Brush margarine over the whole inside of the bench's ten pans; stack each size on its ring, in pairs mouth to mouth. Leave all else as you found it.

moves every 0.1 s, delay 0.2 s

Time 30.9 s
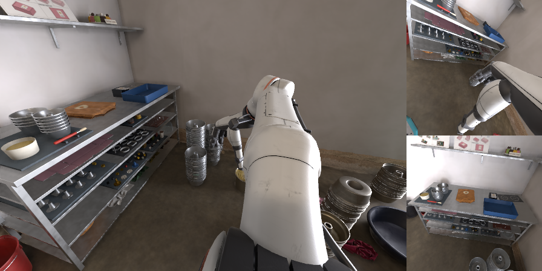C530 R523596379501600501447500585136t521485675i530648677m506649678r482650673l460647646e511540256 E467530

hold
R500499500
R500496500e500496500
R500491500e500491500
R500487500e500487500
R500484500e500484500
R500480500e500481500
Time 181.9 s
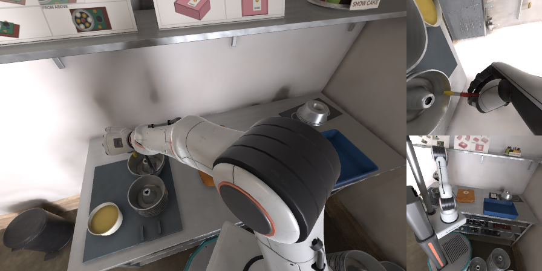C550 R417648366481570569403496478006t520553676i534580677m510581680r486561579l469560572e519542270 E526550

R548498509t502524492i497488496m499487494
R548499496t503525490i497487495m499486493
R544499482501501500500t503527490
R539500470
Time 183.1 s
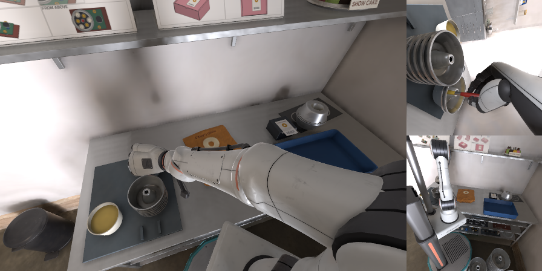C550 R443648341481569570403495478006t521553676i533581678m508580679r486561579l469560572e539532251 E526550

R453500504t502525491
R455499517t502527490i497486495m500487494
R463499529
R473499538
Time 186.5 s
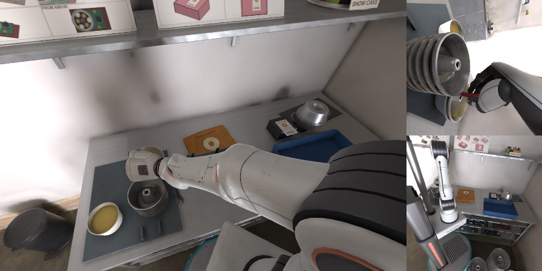C550 R438655340481569570402496478006t521553676i534581678m508580679r486562579l469560572e534534256 E526550

R462504515
R469504527
R477503535
R490503539
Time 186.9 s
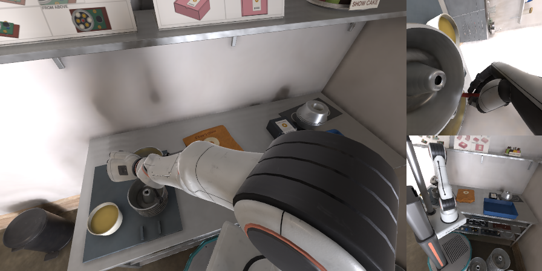C550 R421658343482570569403496478006t520553676i534580677m509581680r486562579l469560572e523537261 E526550

R501503541
R512502540
R521499536
R530498528
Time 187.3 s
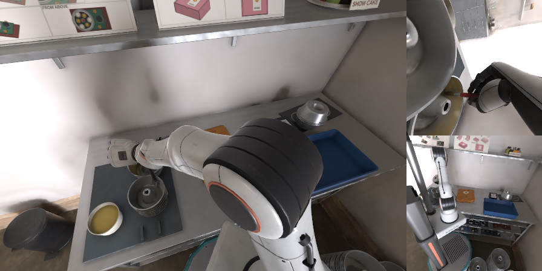C550 R418660360481570569403496478006t520553676i534580677m509581680r486562579l469560572e517543271 E526550

R536498519
R539499508
R540499497
R538499485
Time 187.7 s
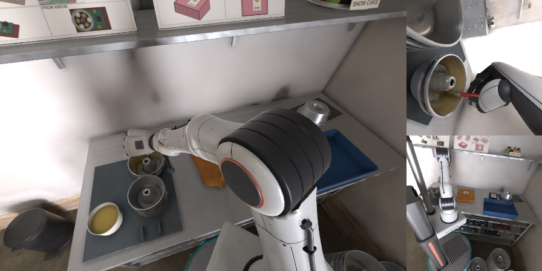C550 R431660370480570568403495477006t520553676i534580677m509581680r486562579l469560572e521544276 E526550

R532499476
R524500468
R515500462
R502500459t503527489i497486494
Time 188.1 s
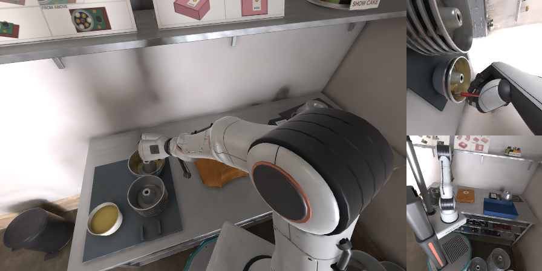C550 R444659364479570569403494477006t520553676i534580678m508580680r486562579l469560572e529539271 E526550

R492500461
R481500465
R473499471
R466500480
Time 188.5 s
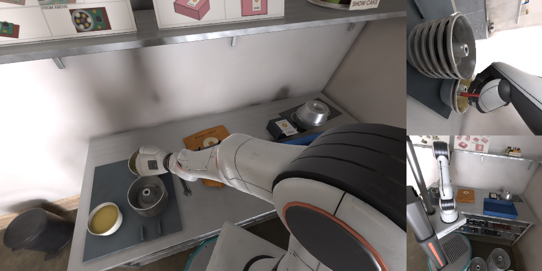C550 R445659346480569569403495478006t520553676i534580677m508580680r486562579l469560572e532535261 E526550

R462500491
R461500503
R464499514
R470498524
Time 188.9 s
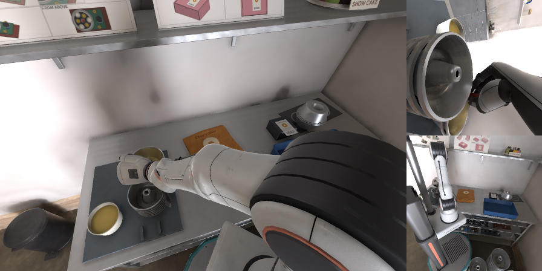C550 R431660340481570569403496478006t520553676i534580677m508580680r486562579l469560572e527536260 E526550

R478498530
R489498521
hold
R501498500i497487495m500486493
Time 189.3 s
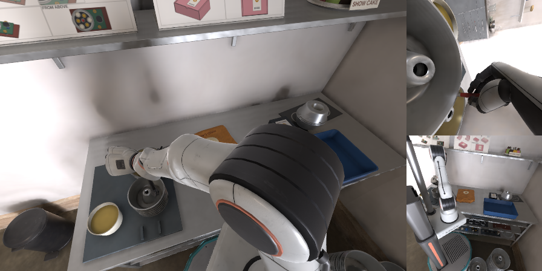C550 R418660350482570569403496478006t519553676i534580677m509581680r486562579l469560572e518541266 E526550

hold
hold
hold
hold
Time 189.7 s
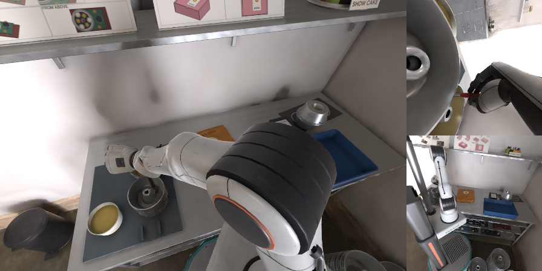C550 R417660351481570569403496477006t519553676i534580677m510582680r486562579l469560572e517542268 E526550

R500499501
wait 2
Rt505527490
hold
R501499509
R501499525
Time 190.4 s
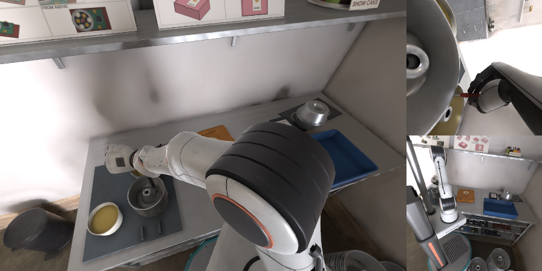C550 R417660351481570569403496477006t519553676i534580677m510582680r486562579l469560572e517542268 E526550

R508498531
R521495522
R527492509
R523491500t505524491i497488496m499487494
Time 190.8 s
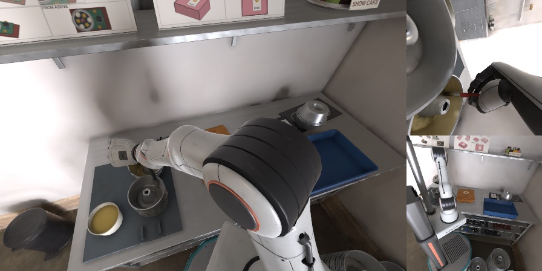C550 R418660359481570569403496477006t520553676i534580677m510582680r486562579l469560572e517543272 E526550

R515486495t505526490i497487495m499486493
R510474492t505527490i497486495
R508475499500501500500t504524491i497487495m498487494
R508494512t504527490i497486495m498486494
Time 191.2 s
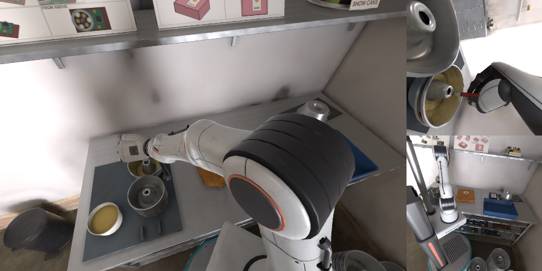C550 R427656361480570569403495477007t521553676i534580677m510581680r486562579l469560572e523540270 E526550

R513512517
R522520510t504524491i497487495m499487494
R523515498t504523492i497488495m499488494
R516507485t504519494i497489496m500490495
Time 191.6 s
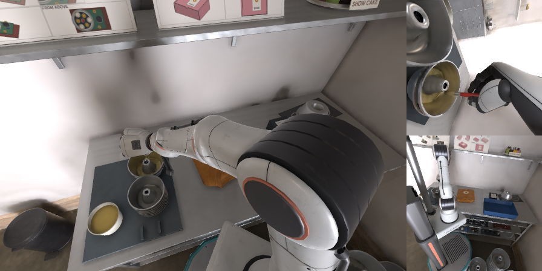C550 R431652364481570569403495478006t521553676i534580678m509581680r486562579l469560572e525539269 E526550

R506492482t504522492m500489494
R497476487t504525491i497487495m499488494
R500477491t504528490i497486495m499487494
R513494491
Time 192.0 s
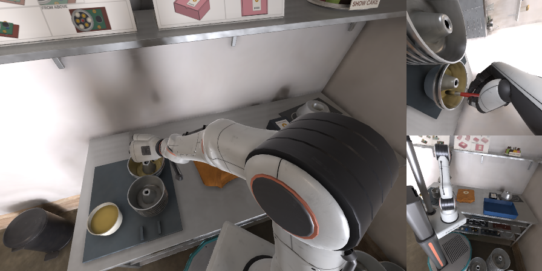C550 R438656361480570569403495478007t521552676i533581678m509581680r486562579l469560572e528538267 E526550

R518511487t504525491i498487495m499488494
R511519479t504527489i498485494m499487493
R499517478
R487508484
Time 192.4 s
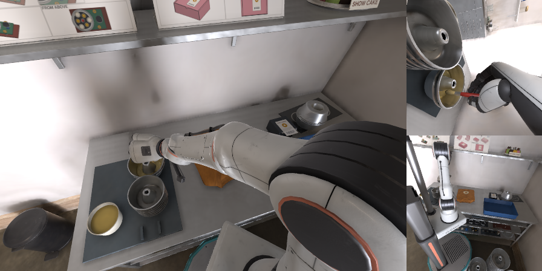C550 R441651357481570569403495478006t521553676i533581678m510581680r486562579l469560572e532536262 E526550

R483493494m499487494
R487476503t503521493i497489496m499490495
R493476499m499488495
R494493487t504524491i497487495m499486493
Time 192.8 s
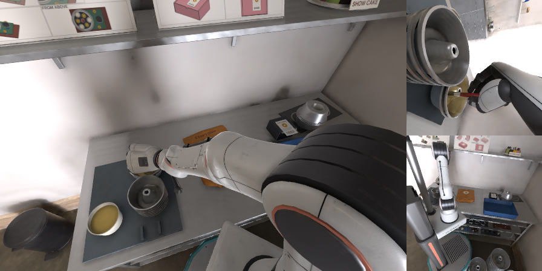C550 R437656350481570569403495478006t521553676i534580677m510581680r486562579l469560572e530536261 E526550

R488512482t505527490i497486495m499485493
R480520489t504524491i497487495m499487494
R479517502t504523491i497488495
R486508513t504520493i497489496m498489495
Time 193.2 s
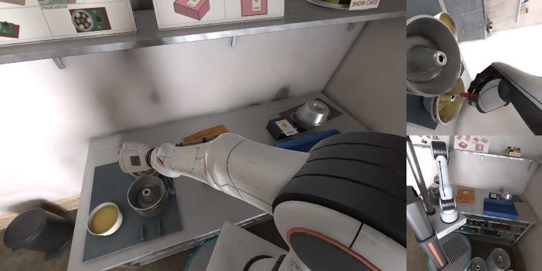C550 R433652346481570569403495478006t521553676i534580677m510581680r486562579l469560572e530535259 E526550

R496492517t504523492i497488496m498488494
R505475513t504526490i497487495m499486493
R505468505t504527490i497485494m499486493
R498470497
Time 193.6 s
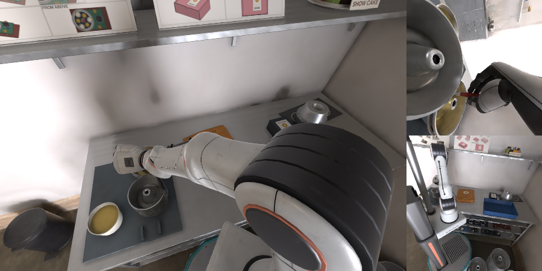C550 R427657349481570569403496478007t521553676i533581677m509581680r486562579l469560572e525538264 E526550

R494480494
R496490496t503520493i498489496m500489495
Rt503519493m500490495
hold
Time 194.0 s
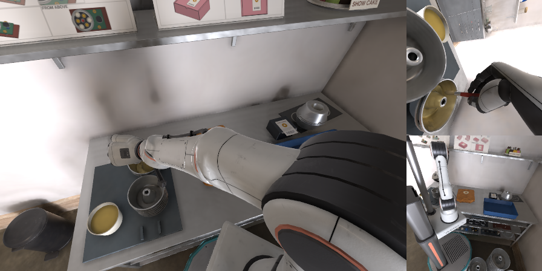C550 R426645350481570569403495478006t521553676i533581678m509581680r486562579l469560572e529535259 E526550

hold
R501494499
R501488499
R501485500t503521493
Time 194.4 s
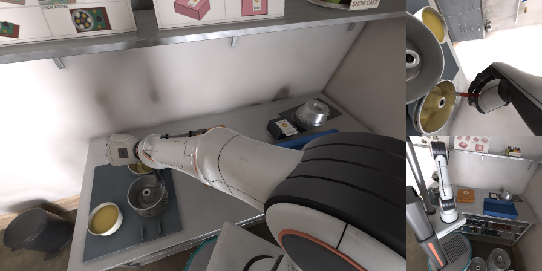C550 R426644350481570569403495478007t521553676i533581678m509581680r486562579l469560572e529535259 E526550

R500487499500499500500t503519493
R492491494499497501500
R483496486497493503500
R473503474493487505500
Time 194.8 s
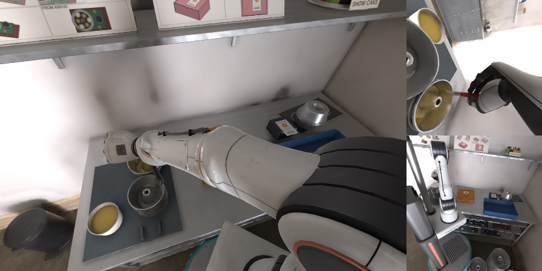C550 R425639350480570569403495477007t521553676i533581678m509581680r486562579l469560572e532534257 E526550

R466509464491482506500t503521493
R465511456489479505500
R468511450487477504500t503523492i497488496m499488495
R475508448486475502500t503526491i497486495m499487494
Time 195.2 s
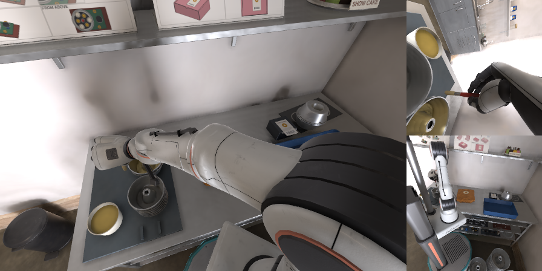C550 R413640339465574558409487461007t521552676i533581678m509581680r486562579l469560572e528536260 E526550

R481506447486474501500t504527490m499486493
R488504448486473498500
R495504450487472495500i497486494
R503504455489473493500
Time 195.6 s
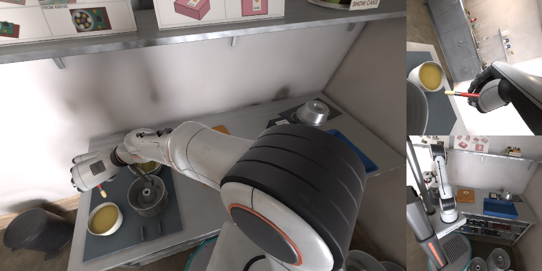C550 R401644315448581528428475435006t521553676i533581678m509581680r486562579l469560572e520540266 E526550

R510506458490473490500
R516508463492474487500
R521512466494475485500
R525515472496476484500
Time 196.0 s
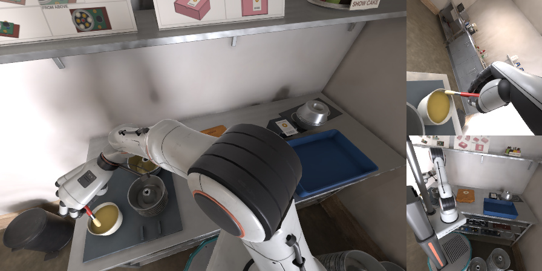C550 R401647293453588494455470416006t521553676i533581677m509581680r486562579l469560572e511546271 E526550

R529518476497476482500
R530520481498477481500
R531523484500477480500
R532524489501478480500
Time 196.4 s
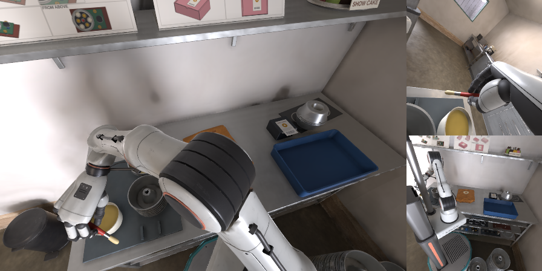C550 R411653281477595478477473407006t521553676i533581677m509581680r486562579l469560572e501553274 E526550

R532524493502479480500
R532525498504479479500
R529524502505479480500
R527524506506478480500
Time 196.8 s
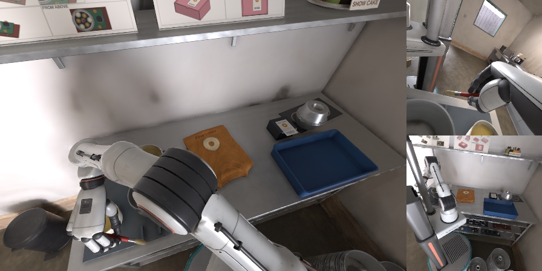C550 R428664275518596478504477403006t521553676i533581677m509581680r486562579l469560572e490563275 E526550

R525524510507478481500
R520521512507481484500t503527490
R516517512507483486500
R511512510505487489500
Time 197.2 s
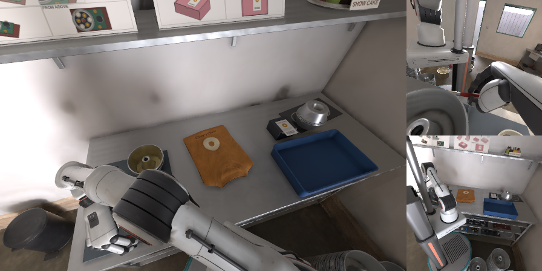C550 R442674279549587498529481406006t521553676i533581677m509581680r486562579l469560572e479577272 E526550

R507508506504491493500
R504504504502495497500
Rt502524491i498487495m499488494
Rt502519494i499490497m500490496
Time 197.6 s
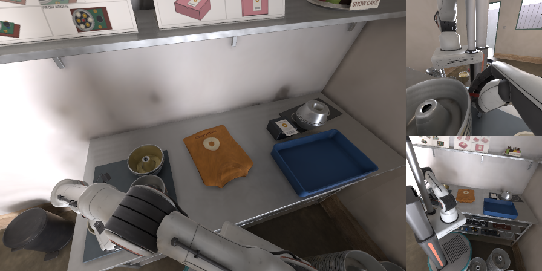C550 R447679285561578514543482411006t521553676i533581677m509581680r486562579l469560572e473586270 E526550

hold
hold
Rm499490495
R501501500
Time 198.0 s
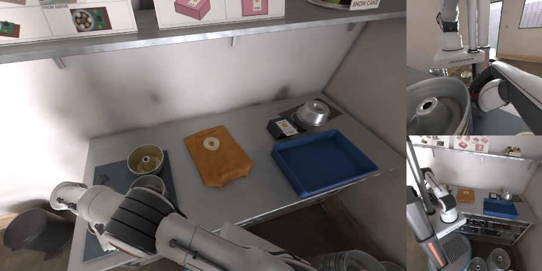C550 R447680285562577516545483412007t521552676i534580678m510581680r486562579l469560572e472587270 E526550

R502507500
R502514500
R502515500
R501512500
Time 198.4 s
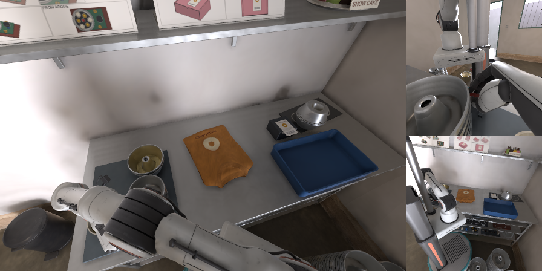C550 R447682285562577516545482412007t521552676i534580678m510581680r486562579l469560572e472587270 E526550

R501510500t502522492i497489495m499489494
R501508500t502519493i497490496m499490495
R501505500
Rt502521493i498488496m499489495
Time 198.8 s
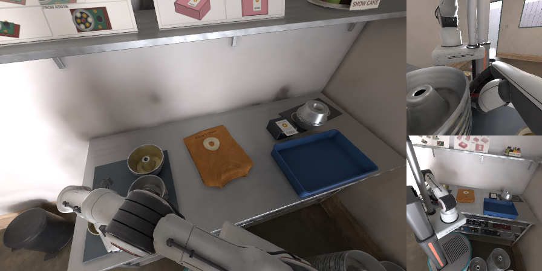C550 R447687285562577516545482412007t521553676i533581677m510581680r486562579l469560572e471591270 E526550

Rt502524491i498487495m499487494
Rt502527490i497485495m499486493
Rt502520493i497489496m499489495
Rt500507498i499496499m499496499
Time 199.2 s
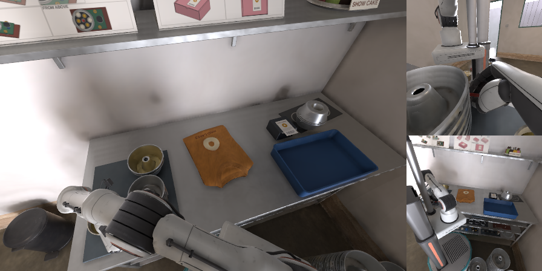C550 R447688285562577516545482412007t521553676i534581677m510581680r486562579l469560572e470592270 E526550

Rt500499500i500501500m500501500
Rt500499500i500501500m500502500
Rt500499500i500502500m500502500
Rt500499500i500502500m500503501
